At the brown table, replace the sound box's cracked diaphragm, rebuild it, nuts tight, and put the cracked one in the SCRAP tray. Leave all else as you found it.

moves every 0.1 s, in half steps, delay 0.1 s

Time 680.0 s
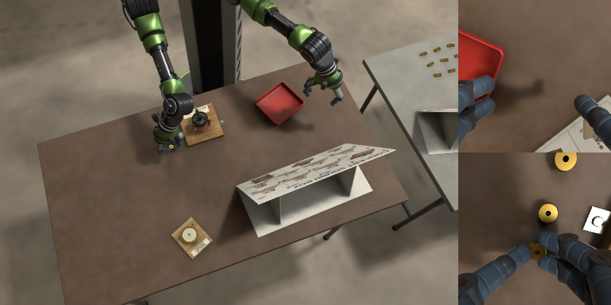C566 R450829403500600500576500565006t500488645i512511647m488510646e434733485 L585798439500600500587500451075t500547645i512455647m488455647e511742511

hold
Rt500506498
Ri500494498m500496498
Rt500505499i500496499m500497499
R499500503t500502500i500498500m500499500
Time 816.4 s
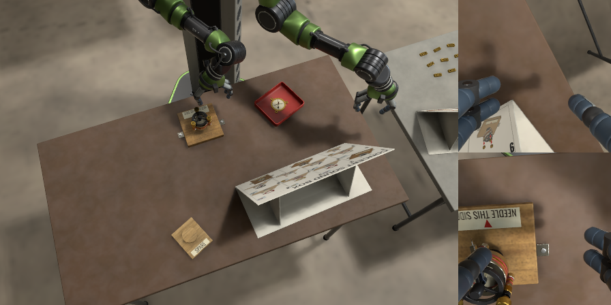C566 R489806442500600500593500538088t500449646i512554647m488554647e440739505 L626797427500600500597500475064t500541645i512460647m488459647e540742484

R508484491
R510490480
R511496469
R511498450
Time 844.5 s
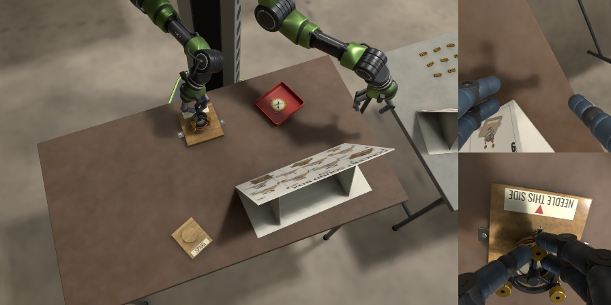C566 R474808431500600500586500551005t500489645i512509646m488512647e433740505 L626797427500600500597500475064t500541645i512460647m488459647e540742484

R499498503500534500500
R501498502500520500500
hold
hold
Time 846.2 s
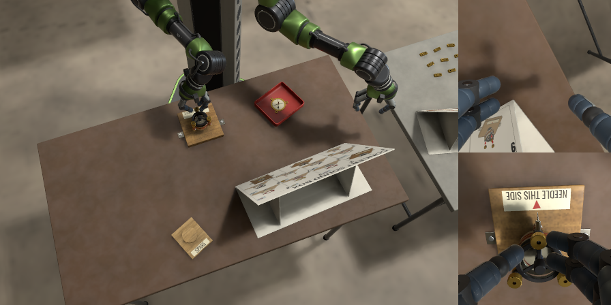C566 R474804430500600500591500542020t500481645i512519647m488518647e434740504 L626797427500600500597500475064t500541645i512460647m488459647e540742484

R496498482500456500500
R496500482500454500500
R496498482499456498500
R495498485497456499500
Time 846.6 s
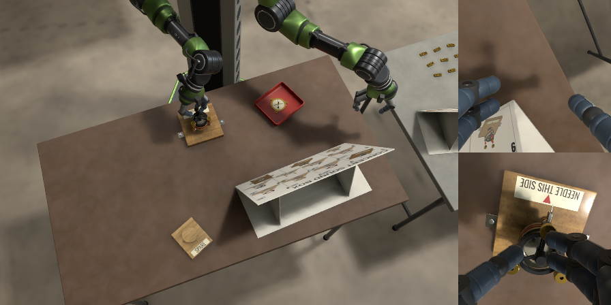C566 R473804426500600501574500567020t500481645i512518646m488518647e432741505 L626797427500600500597500475064t500541645i512460647m488459647e540742484

R495498485497456499500
R495498485498456501500
R496498482500456500500
R496500482500456500500
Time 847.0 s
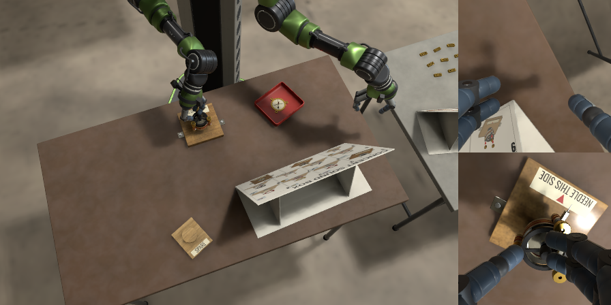C566 R473804423500600500556500583020t500481645i512518646m488518647e430741507 L625797427500600500597500475064t500541645i512460647m488459647e540742484

R496500482499456498500
R495498483497456499500
R495498483497456499500
R497500484497456499500
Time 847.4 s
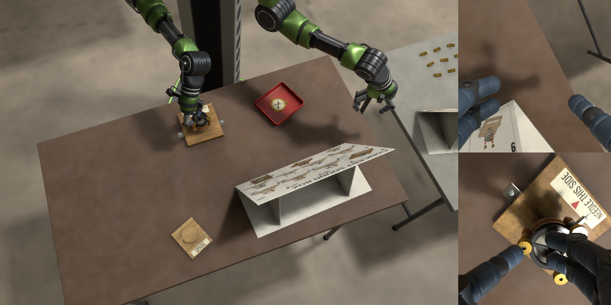C566 R472804420500600500531500595020t500481645i512518646m488518647e429742507 L626797427500600500597500475064t500541645i512460647m488459647e540742484

R498506486499460498500
R496512489500466500500
R498518492500478500500
R497520497
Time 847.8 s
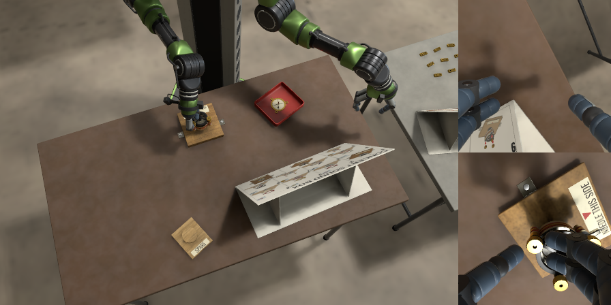C566 R472805417500600500507500600020t500481645i512518646m488518647e427742507 L625797427500600500597500475064t500541645i512460647m488459647e540742484

R499516503
hold
hold
hold
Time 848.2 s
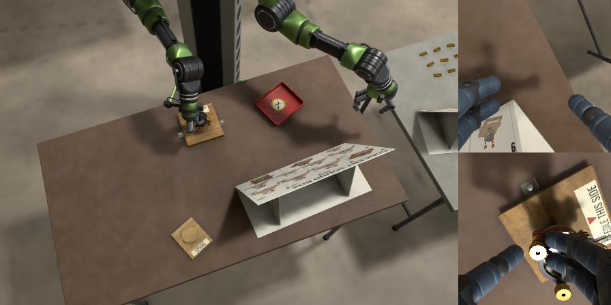C566 R472808417500600500505500600020t500481645i512518646m488517647e427742507 L626797427500600500597500475064t500541645i512460647m488459647e540742484

Rm500501500
Rt500504500i500496500m500496500
Rm500495500
Rt500504500i500496500m500495500
Rt500504500i500495500m500495500
Rt500504500m500495500
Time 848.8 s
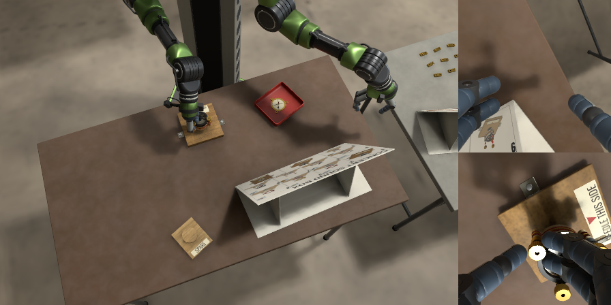C566 R472808417500600500505500600013t500484645i512515646m488513647e427742507 L626797427500600500597500475064t500541645i512460647m488459647e540742484

Rt500504500i500495500m500499500
Rt500499500i500495500
Rt500502499i500499499m500497498
Rt500506497i500497498m500493497
Rt500509496i500496497m500492497
R498498501500502500500t500508497i500495498
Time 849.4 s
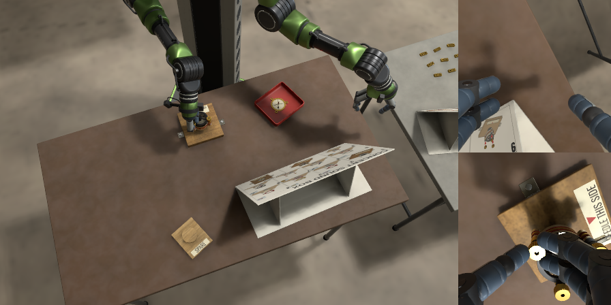C566 R472808417500600500505500600006t500487645i512511646m488511647e427742507 L626797427500600500597500475064t500541645i512460647m488459647e540742484

R498498501498514501500
R498498501498528501500
R498498501498538501500
R498498501500542500500
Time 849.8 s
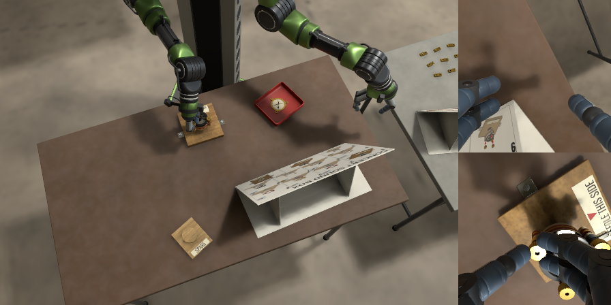C566 R472808417500600500518500598006t500488645i512511646m488511647e428742506 L626797427500600500597500475064t500541645i512460647m488459647e540742484

R498498501500542500500
R499498503500542500500
R499498503500542500500t500508497i500494498m500491497
R499498503500542500500t500507498i500495498
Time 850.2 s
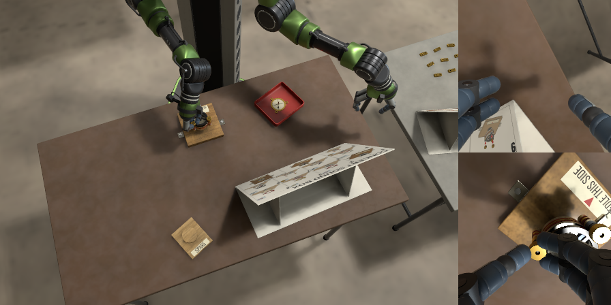C566 R472808417500600500543500590006t500488645i512511646m488511647e431741504 L625797427500600500597500475064t500541645i512460647m488459647e540742484

R497498503500542500500t500508497i500494498
R497498503500542500500t500509496i500493497m500490496
R497498503500544500500t500506497i500495498m500492497
R499498503500544500500t500507497
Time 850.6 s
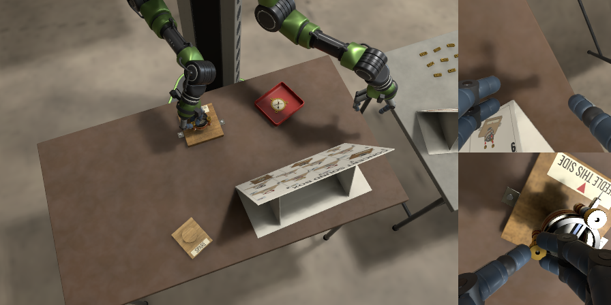C566 R471808417501600500565500576006t500488645i512510646m488511647e433739500 L626797427500600500597500475064t500541645i512460647m488459647e540742484

R499498503501542502500t500508497i500495498m500491497
R499498503501542502500t500506498i500496498m500492497
R499498503500542500500
R497498503500542500500t500508497i500495498m500491497
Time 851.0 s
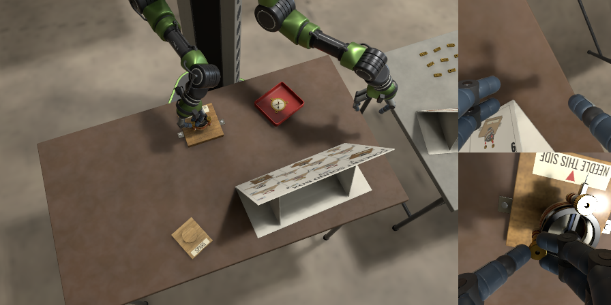C566 R471808417500600500581500559006t500488645i512510646m488511647e436738497 L625797427500600500597500475064t500541645i512460647m488459647e540742484

R499498503500542500500t500509496i500494498
R499498503500540500500t500510496m500490496
R499498503500528500500i500494498
hold
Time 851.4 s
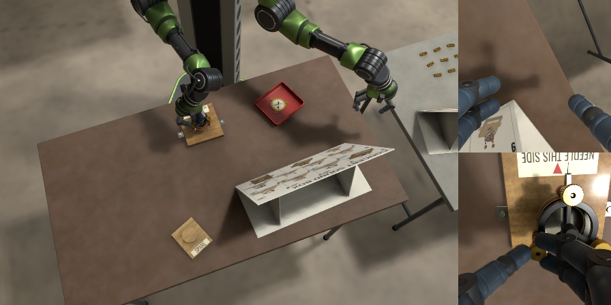C566 R471808417500600500593500537005t500488645i512509645m488511647e438736494 L625797427500600500597500475064t500541645i512460647m488459647e540742484

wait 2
Rt500507497i500497499m500492497
R500498500500498500500t500502499i500499499m500497499
R500496500t500499500i500501500m500501500
R500492500t500498500i500502500m500502500
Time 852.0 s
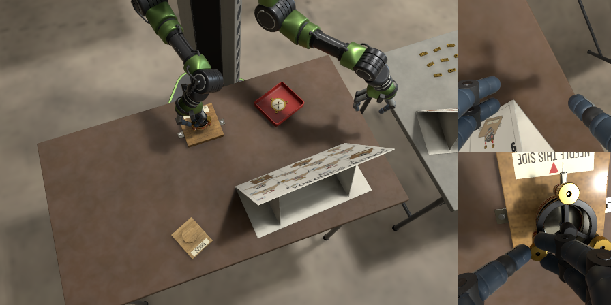C566 R471808417500600500594500533006t500488645i512508645m488512647e439735493 L625797427500600500597500475064t500541645i512460647m488459647e540742484

R500486500t500497500i500504500m500503500
R500480500t500496500i500505500m500504500
R500474500t500488500i500515500m500513499
R499474503500498500500t500480500i500522500m500519499
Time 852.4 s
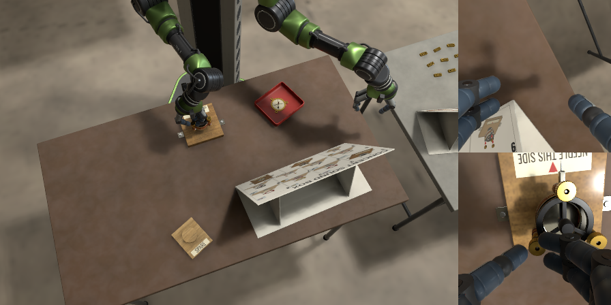C566 R471806417500600500594500534014t500484645i512513646m488516648e439735493 L626797427500600500597500475064t500541645i512460647m488459647e540742484

R498478507500492500500t500475500i500527500m500524499
R500486513500486500500t500473501i500527501m500526500
R500490519500476500500t500478500i500523500m500523499
R501492523500466500500t500486500i500515500m500515500
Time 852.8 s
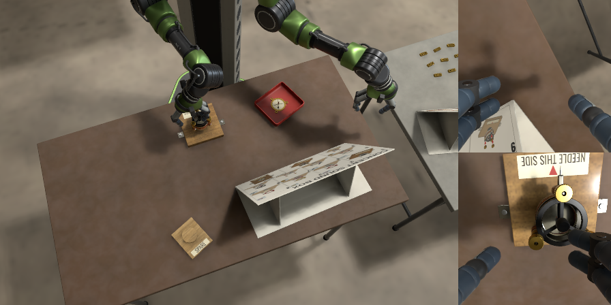C566 R472802418500600500592500539072t500455646i512543647m488544647e438736494 L626797427500600500597500475064t500541645i512460647m488459647e540742484

R502490525500460500500
R503490524500460500500
R503490524500460500500
R504492526499460498500
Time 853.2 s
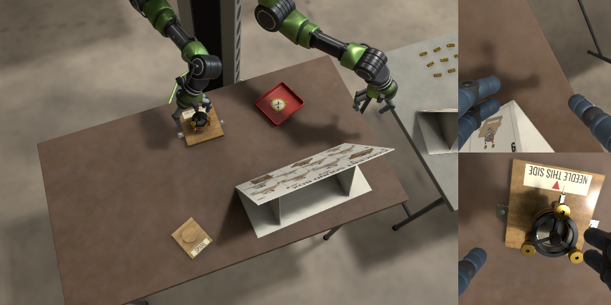C566 R472801422500600500580500560092t500445646i512554646m488554647e435739500 L626797427500600500597500475064t500541645i512460647m488459647e540742484

R502490525499460498500
R502490525500460500500
R502490525500460500500
R504492526498460501500
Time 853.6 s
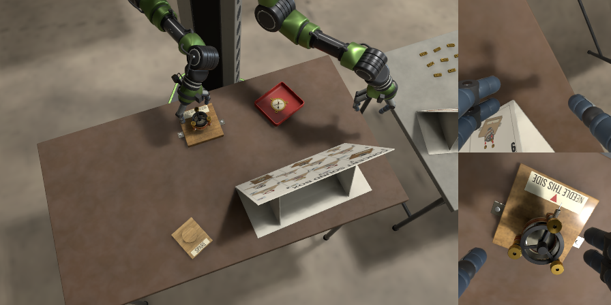C566 R473799426500600500563500578092t500445646i512554646m488554647e431741507 L625797427500600500597500475064t500541645i512460647m488459647e540742484

R502492527497460499500
R502490527499460498500
R502490525500460500500
R503490524500460500500
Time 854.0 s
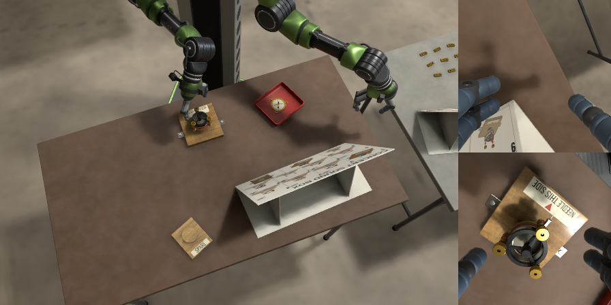C566 R474798430500600500542500591092t500445646i512554646m488554647e426743513 L626797427500600500597500475064t500541645i512460647m488459647e540742484

R502492520500466500500
R501494516499474498500
R499496511499484498500
hold
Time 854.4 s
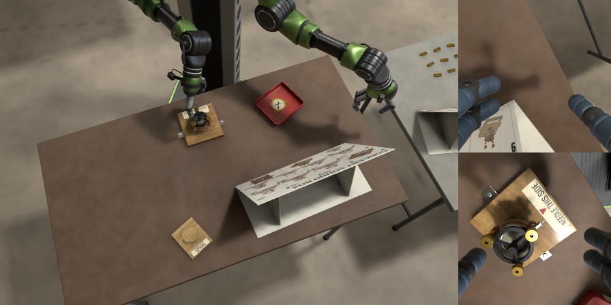C566 R474797433500600500523500597092t500445646i512554646m488554647e423744517 L626797427500600500597500475064t500541645i512460647m488459647e540742484

R499498503500498500500
R499498503
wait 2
R494492502
R487486504
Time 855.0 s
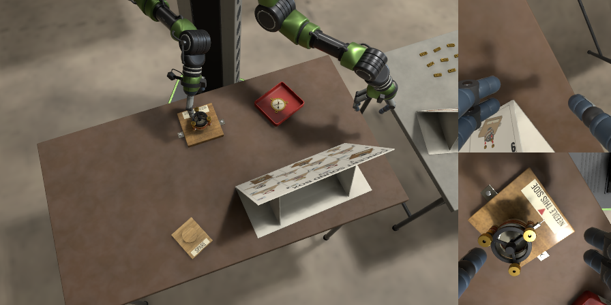C566 R474796433500600500521500598092t500445646i512554646m488554647e423744517 L626797427500600500597500475064t500541645i512460647m488459647e540742484

R478476505
R471468507
R463458508500502500500
R456452508
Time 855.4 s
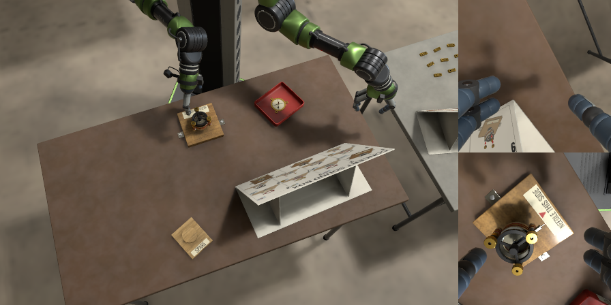C566 R470792434500600500521500598092t500445646i512554646m488554647e420744520 L626797427500600500597500475064t500541645i512460647m488459647e540742484

R458452507
R464460505
R472470505
R480478504
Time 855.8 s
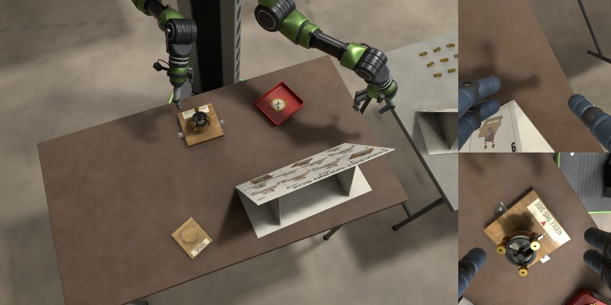C566 R464785435500600500522500598092t500445646i512554646m488554647e419744522 L625797427500600500597500475064t500541645i512460647m488459647e540742484

hold
hold
hold
R499498503
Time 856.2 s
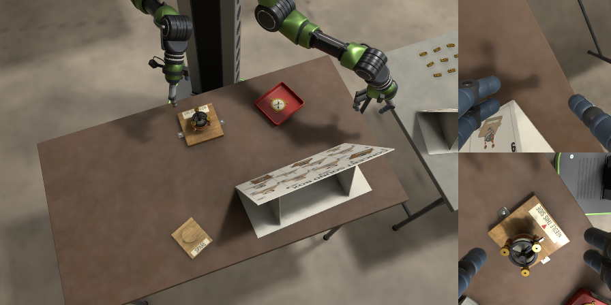C566 R462782435500600500522500598092t500445646i512554646m488554647e418744522 L626797427500600500597500475064t500541645i512460647m488459647e540742484

hold
hold
R497498503
hold
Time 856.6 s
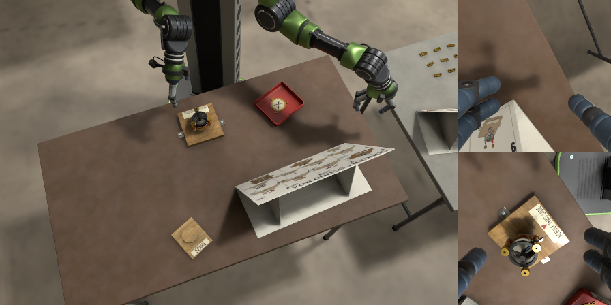C566 R462782435500600500522500598092t500445646i512554646m488554647e418744522 L626797427500600500597500475064t500541645i512460647m488459647e540742484

hold
R499498503
